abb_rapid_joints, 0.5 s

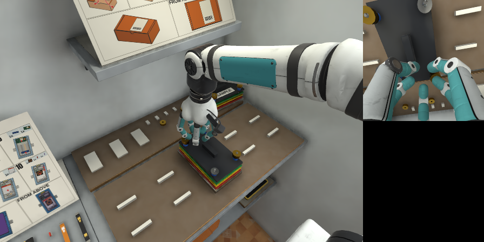R joints 0 4 107 1 69 -26, 518 3 142, 1 1 -100, 90 44 1, 33, tips 0 -25 147, 23 -8 146, 14 20 147, -14 20 146, -23 -7 146. Torso joints 534. Base. Camera 186 309 648, 57 -42 -70, -60 -80 -1
MoveAbsJ [0.2,3.9,106.8,0.9,68.8,-26.4], vmax, fine, tool0;
g_MoveTo 32.8;
Set_thumb [0.0,-24.5,147.0];
Set_index [23.5,-7.6,146.1];
Set_middle [14.2,19.8,146.7];
Set_ring [-14.2,19.8,146.4];
Set_little [-23.4,-7.2,146.4];
Set_torso [534.4];
Set_base [0.0,0.0,0.0];

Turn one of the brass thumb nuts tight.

MoveAbsJ [-2.3,8.3,102.8,0.4,68.5,-62.7], vmax, fine, tool0;
g_MoveTo 32.5;
Set_index [23.0,-7.3,146.1];
Set_middle [14.0,19.7,146.8];
Set_ring [-13.6,20.1,146.5];
Set_little [-23.1,-6.9,146.4];
